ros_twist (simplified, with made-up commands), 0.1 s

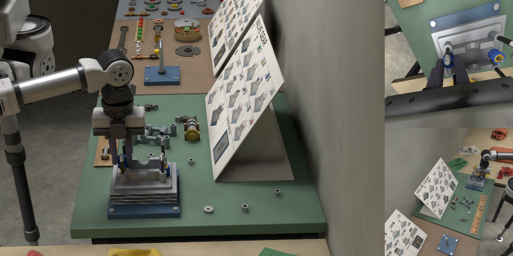R 481 -240 101, 0 0 -100, 100 1 0, 21. Base. Camera 626 -1435 890, 1 86 -51, 100 -2 -1

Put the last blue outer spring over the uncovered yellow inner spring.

twist: {linear: {x: 0.000, y: 0.001, z: -0.031}, angular: {x: 0.00, y: 0.00, z: 0.00}}
gripper: {position: 0.000}
cmd_vel: {linear: {x: 0.000, y: 0.000}, angular: {z: 0.00}}
